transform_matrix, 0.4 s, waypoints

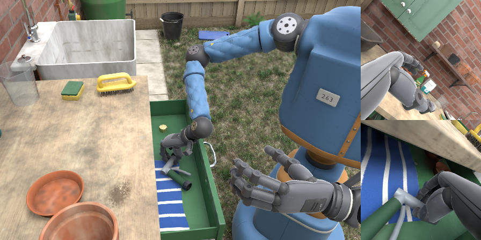R 455 -442 26, 4 0 -100, 14 -99 1, 17, tips 16 28 123, 25 61 125, 6 61 124, -14 43 57. L 656 -75 450, -24 -97 0, -96 24 -14, 78, tips 16 1 123, 28 -94 124, 6 -94 124, -17 -94 121. Camera 1038 33 853, -61 -46 -64, -61 79 2
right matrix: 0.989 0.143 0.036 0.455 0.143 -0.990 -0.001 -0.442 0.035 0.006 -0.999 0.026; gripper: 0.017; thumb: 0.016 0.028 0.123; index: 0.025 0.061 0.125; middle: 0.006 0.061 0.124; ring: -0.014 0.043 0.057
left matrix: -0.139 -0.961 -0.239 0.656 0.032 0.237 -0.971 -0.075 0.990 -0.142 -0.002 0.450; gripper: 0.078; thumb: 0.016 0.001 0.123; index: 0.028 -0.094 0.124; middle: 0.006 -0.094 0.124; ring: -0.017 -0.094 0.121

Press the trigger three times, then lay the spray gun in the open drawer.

right matrix: 0.989 0.143 0.036 0.455 0.143 -0.990 -0.002 -0.442 0.036 0.007 -0.999 0.026; gripper: 0.005; thumb: 0.016 0.026 0.123; index: 0.025 0.062 0.125; middle: 0.006 0.063 0.124; ring: -0.013 0.043 0.057
left matrix: -0.139 -0.961 -0.239 0.656 0.032 0.237 -0.971 -0.075 0.990 -0.143 -0.002 0.450; index: 0.027 -0.094 0.124
